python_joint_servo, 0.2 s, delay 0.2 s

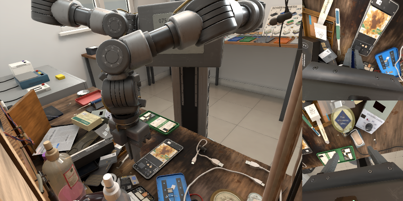R joints 109 19 -107 136 -70 6 49, 370 -140 92, 0 0 -100, -41 -91 0, 88. L joints 98 -11 -114 56 -72 20 144, 588 -19 43, 0 0 -100, 26 96 0, 8. Torso joints 616. Base. Camera 912 215 425, -80 -39 -47, -38 92 -11
right.servo_j([1.908, 0.337, -1.866, 2.368, -1.219, 0.096, 0.849])
right.gripper.move(0.088)
left.servo_j([1.707, -0.194, -1.988, 0.984, -1.265, 0.355, 2.509])
left.gripper.move(0.008)
torso.move(0.616)
base.move(0.000, 0.000, 0.000)

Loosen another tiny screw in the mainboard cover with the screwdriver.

right.servo_j([1.909, 0.337, -1.866, 2.369, -1.219, 0.096, 0.850])
left.servo_j([1.721, -0.199, -2.011, 0.990, -1.250, 0.380, 2.404])
left.gripper.move(0.000)
